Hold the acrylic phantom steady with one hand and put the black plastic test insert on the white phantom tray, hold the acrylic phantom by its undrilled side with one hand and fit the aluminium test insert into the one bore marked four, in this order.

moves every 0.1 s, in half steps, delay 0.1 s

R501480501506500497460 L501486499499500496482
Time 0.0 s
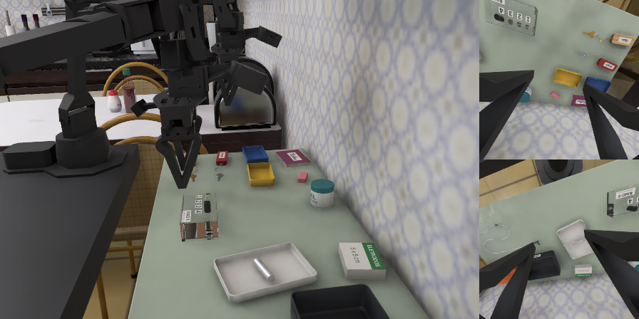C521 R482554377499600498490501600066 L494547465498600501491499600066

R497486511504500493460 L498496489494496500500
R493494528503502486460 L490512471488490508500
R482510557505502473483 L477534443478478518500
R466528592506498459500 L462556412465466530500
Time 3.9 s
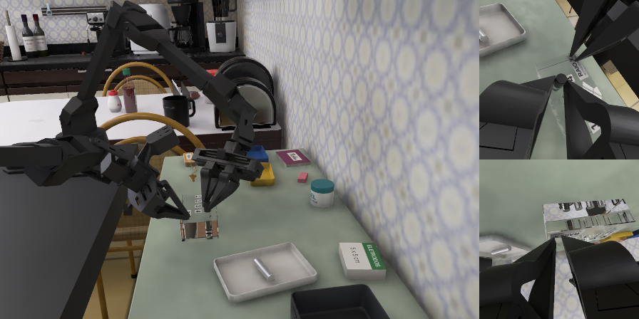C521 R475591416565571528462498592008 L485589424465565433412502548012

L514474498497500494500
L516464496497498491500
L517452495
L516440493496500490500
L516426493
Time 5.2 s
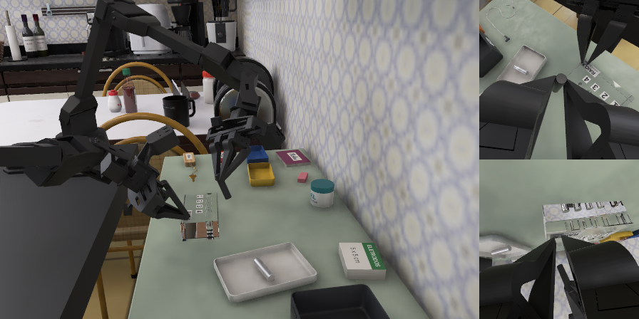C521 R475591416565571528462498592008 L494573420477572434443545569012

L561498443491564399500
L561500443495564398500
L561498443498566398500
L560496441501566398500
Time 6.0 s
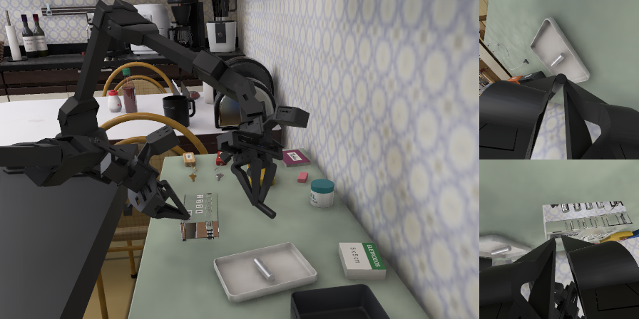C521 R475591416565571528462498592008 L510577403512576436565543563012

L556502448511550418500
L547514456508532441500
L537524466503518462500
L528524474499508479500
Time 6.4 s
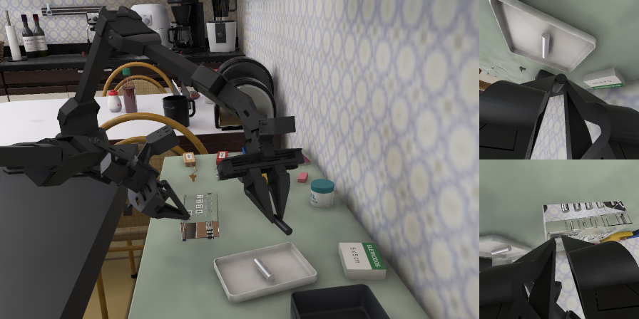C521 R475591416565571528462498592008 L517582396525573436591506542012

L522514482
L517498486
hold
hold
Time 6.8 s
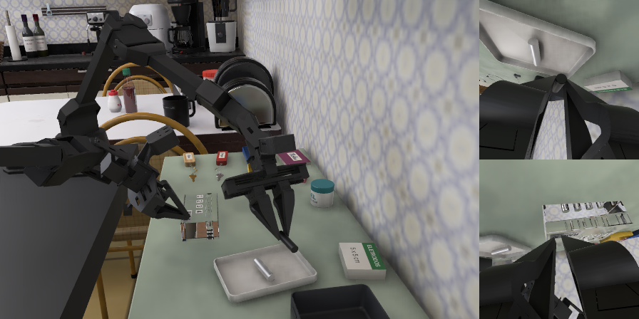C521 R475591416565571528462498592008 L519588394527572436592501540012

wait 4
L503492494499498499500
L499506499500494503500
L496524498501492504500
L493536498501490504500
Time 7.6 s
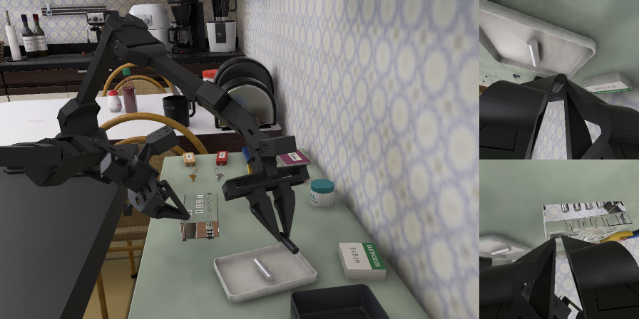C521 R475591416565571528462498592008 L520589394527572436591502541012

L493540498
L496534498501494501500
L500520497
L503508497500498497510
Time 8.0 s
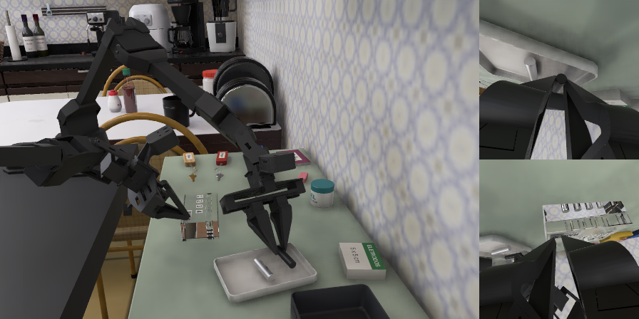C521 R475591416565571528462498592008 L518596394528574439590503544012

hold
L502492496
L502492496499500499500
L502488496
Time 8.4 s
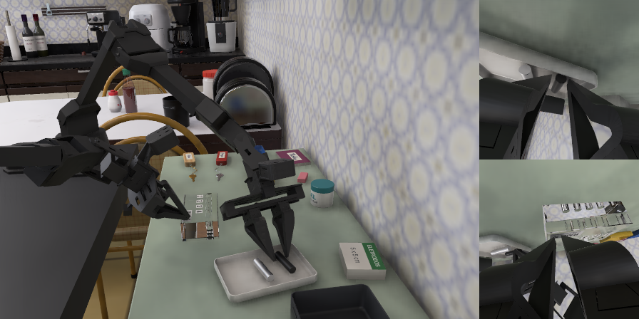C521 R475591416565571528462498592008 L518598395528574439589503545022

L503468494497500497500
L504444493496500496500
L500426492
L492412488495500494506
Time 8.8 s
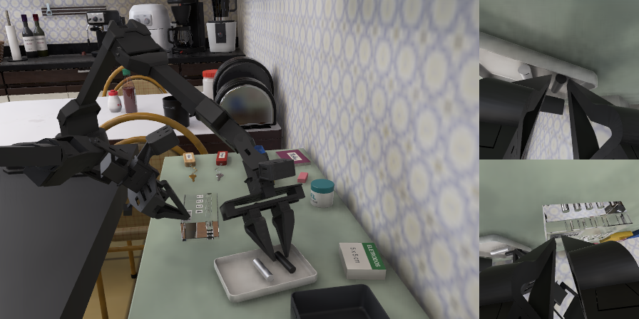C521 R475591416565571528462498592008 L518598395528575440589503545022

L479408481
L466420472492502491500
L460446469492502491500
L463466469
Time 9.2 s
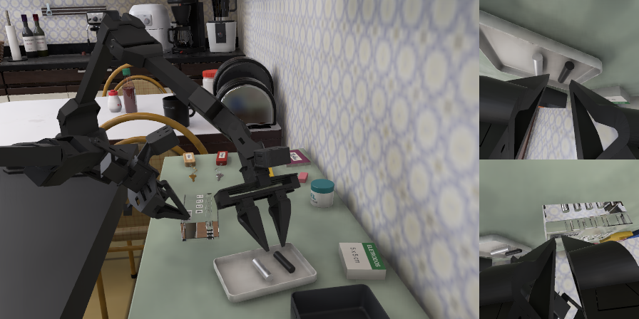C521 R475591416565571528462498592008 L515592394528575440589504546028

L475486479495500494500
L486498488496498496500
L497494494
L503490497497498497500
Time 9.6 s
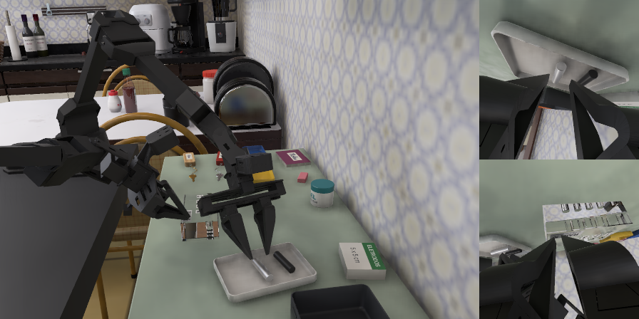C521 R475591416565571528462498592008 L509594391528574438590503544028

hold
hold
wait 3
L506490495500508497500
L509494495503516497500
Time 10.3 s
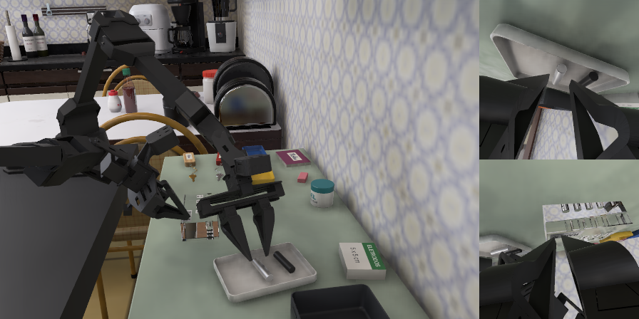C521 R475591416565571528462498592008 L509595391529573438589503545028

L512498492503520497500
L514498495500514497492
L516496496
L514490495497502494477
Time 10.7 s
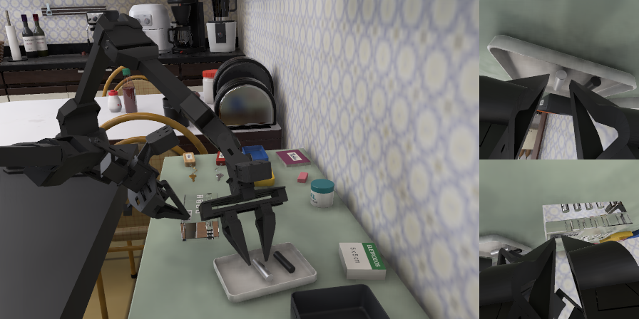C521 R475591416565571528462498592008 L509597390523575438593503537023

hold
hold
hold
hold
L510478493
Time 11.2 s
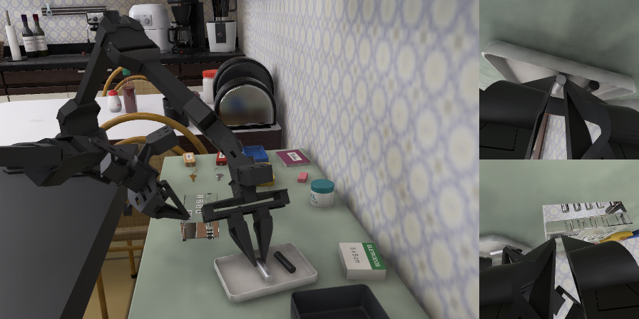C521 R475591416565571528462498592008 L509598390522575438593502536012

L510470493
L510454493496500496500
L510432493494498497500
L510408496491490508500
L510382502488480522500
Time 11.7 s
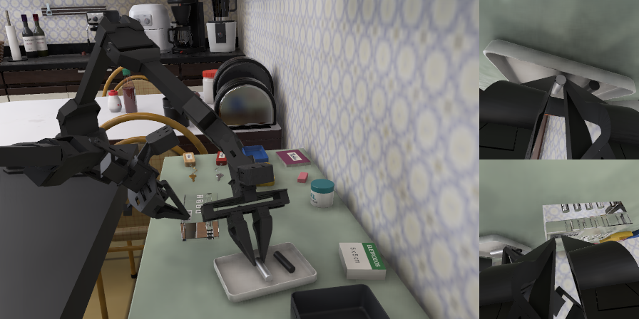C521 R475591416565571528462498592008 L509598391521576439593504537012

L511366512483462543500
L508366523481448562500
L502378537482438577500
L491392546484434586500
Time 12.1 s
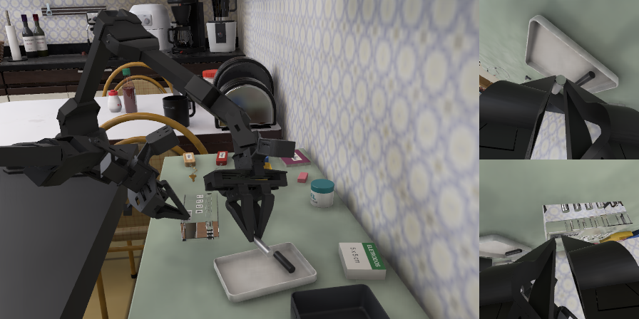C521 R475591416565571528462498592008 L507586393511578438575534557012

L480412557491432590500
L469428564495430592500
L464434567500430591500
L459438571504432592500
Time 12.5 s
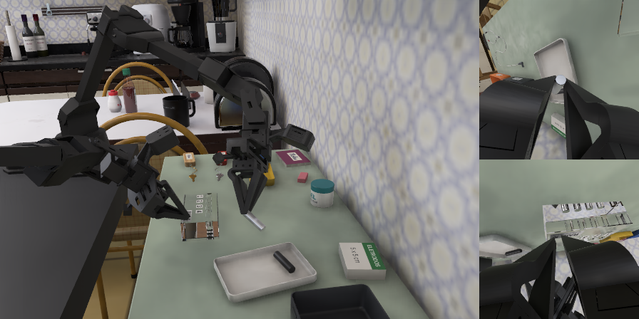C521 R475591416565571528462498592008 L503580403492578438517562577012

L458440572507432592500
L458442572512434592500
L459442571517436591500
L458442569519438591500
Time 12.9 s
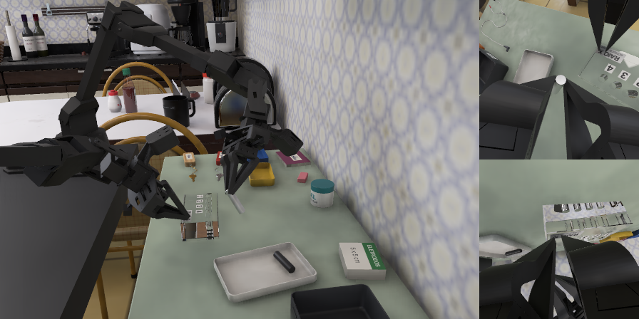C521 R475591416565571528462498592008 L496577415473574438452546575012

L458444566522442589500
L457446559524448582500
L453458535519460564500
L452472510514472544500
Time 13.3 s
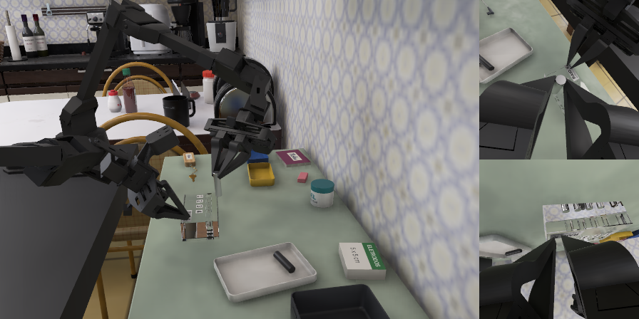C521 R475591416565571528462498592008 L489573426457566438417498555012

L461494484506486524500
L475512474
L495510472
L509508478497500497500
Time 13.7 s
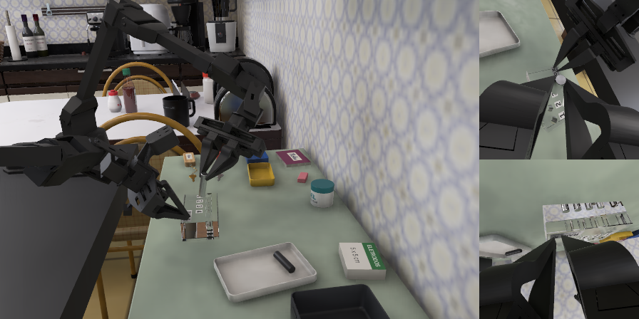C521 R475591416565571528462498592008 L484575425453562437414482547012

L513502485
L515492489497498494500
L512488492
hold
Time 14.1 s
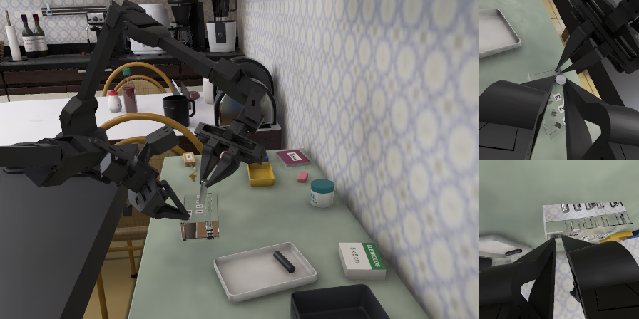C521 R475591416565571528462498592008 L484577424452562437414481547012

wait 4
L512496489
L516504485497502497500
L518510484
L516506485
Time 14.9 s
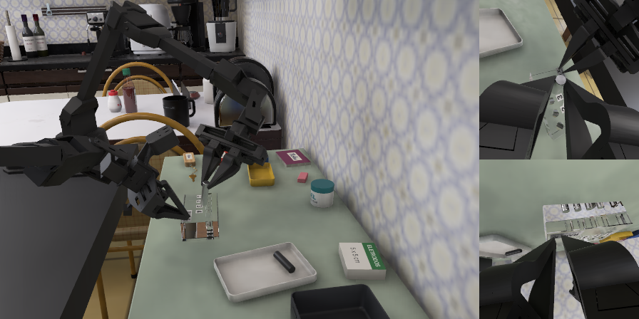C521 R475591416565571528462498592008 L485578424453562437414482547012

L512500486497500497500
L513496488
L512492486
L510492488
